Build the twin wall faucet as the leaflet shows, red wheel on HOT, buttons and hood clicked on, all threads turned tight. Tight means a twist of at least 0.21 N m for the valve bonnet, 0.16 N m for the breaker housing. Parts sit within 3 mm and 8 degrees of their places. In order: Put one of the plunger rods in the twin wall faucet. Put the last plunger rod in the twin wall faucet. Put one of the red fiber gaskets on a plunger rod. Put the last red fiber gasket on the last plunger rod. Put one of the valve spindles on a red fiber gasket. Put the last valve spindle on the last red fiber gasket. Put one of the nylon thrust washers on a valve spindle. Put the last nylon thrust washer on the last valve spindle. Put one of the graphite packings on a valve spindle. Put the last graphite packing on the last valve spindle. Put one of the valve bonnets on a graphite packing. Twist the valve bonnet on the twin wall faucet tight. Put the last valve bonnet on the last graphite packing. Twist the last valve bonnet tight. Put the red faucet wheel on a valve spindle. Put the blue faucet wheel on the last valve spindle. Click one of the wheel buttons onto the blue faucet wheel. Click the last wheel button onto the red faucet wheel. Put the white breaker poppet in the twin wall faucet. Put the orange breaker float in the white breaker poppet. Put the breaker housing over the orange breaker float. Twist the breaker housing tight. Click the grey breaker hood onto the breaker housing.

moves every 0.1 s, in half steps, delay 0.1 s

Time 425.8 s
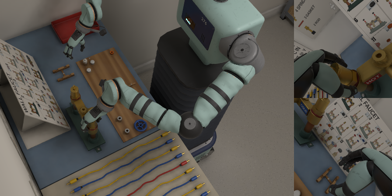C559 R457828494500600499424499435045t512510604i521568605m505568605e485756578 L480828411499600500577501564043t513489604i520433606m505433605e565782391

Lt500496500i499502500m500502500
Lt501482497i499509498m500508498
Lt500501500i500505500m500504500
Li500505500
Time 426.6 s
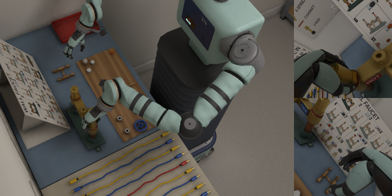C559 R457828494500600499424500435045t512510604i521568605m505568605e485756578 L480827411499600500577501564027t513482604i520442605m505441605e565782391

L502496498500506500500t505458478i498522492m499520491
L500498498500540498500t505459479i497522492
L500498498500576498500t504463483i497520493m500518493
L502498498500590500500t504467487i497516495m501515495
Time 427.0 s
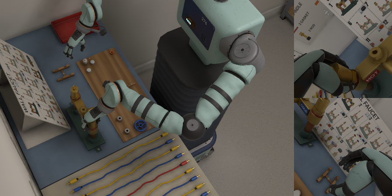C559 R457828494500600499424499435045t512510604i521568605m505568605e485756578 L480827411500600500589500546026t513481604i520442605m503442605e567781389

L504498499500594500500t503472490i498514496m501512496
L504498499502596500500t502476493i499512497m500510497
L502498498502594500500t500480494i499511497m500509497
L504498499500594500500t499481494
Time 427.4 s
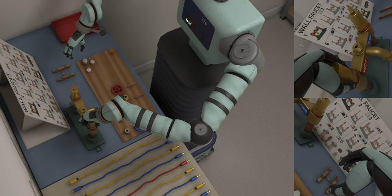C559 R456828494500600499424500435045t512510604i521568605m505568605e485756578 L479827410500600500597499477027t515481604i520440605m505441605e572778384

L504498501500596500500m500508497
L504498501502596500500t495478493i499515496m500510496
L506498503502590500500t495469488i499522494m500514495
L506496503500556500500t494462482i499527491m500517493
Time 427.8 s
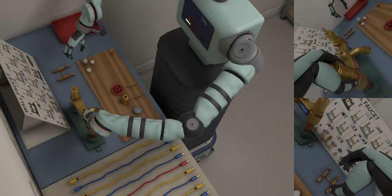C559 R456828494500600499424500435045t512510604i521568605m505568605e485756578 L479828411500600500559500419025t521479604i519439605m505442604e565778389

L504496499500520500500i498523492m500519492
L504496499t489466484i497520493m501517493
Lt486471488i497516495m501514494
Lt491479493i498511497m501510496
